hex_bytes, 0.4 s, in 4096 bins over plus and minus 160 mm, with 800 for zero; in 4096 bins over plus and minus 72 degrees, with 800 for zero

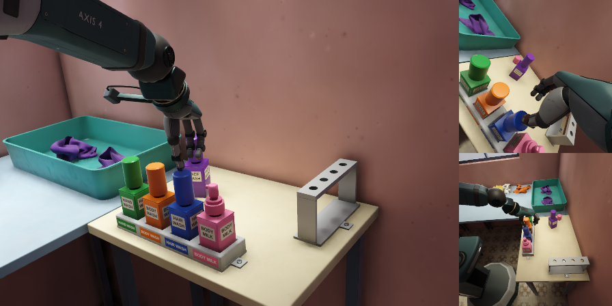R -103 293 765, 0 100 -1, 37 1 93, 44, tips 15 17 125, 24 76 125, 6 76 125. Base. Camera 1269, -3 35 93, 100 7 0

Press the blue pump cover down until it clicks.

7FC6AB7EC8008008008C07FC7FC7F1800800800800800800800800800
